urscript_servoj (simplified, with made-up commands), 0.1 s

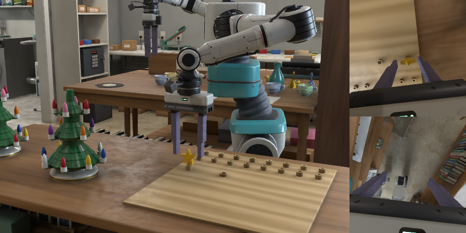R joints 114 44 -93 109 -69 97 -113, 404 -176 1031, 0 0 -100, 0 -100 0, 128. L joints 82 132 -101 125 -96 73 -115, 141 539 824, 0 0 -100, 95 -31 0, 64. Torso joints 326. Base. Camera -23 1732 1203, 16 -96 -23, -99 -17 0
right: servoj([1.9879, 0.7633, -1.6216, 1.9077, -1.2059, 1.6933, -1.9807])
right: rq_move(0)
left: servoj([1.4373, 2.2994, -1.7704, 2.1759, -1.6688, 1.2776, -2.0043])
left: rq_move(128)
set_torso([0.326])
set_base([0.000, 0.000, 0.0000])

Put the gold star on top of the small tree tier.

left: servoj([1.4346, 2.2921, -1.7996, 2.1708, -1.6858, 1.2492, -1.9992])
set_base([0.000, 0.000, -0.0001])
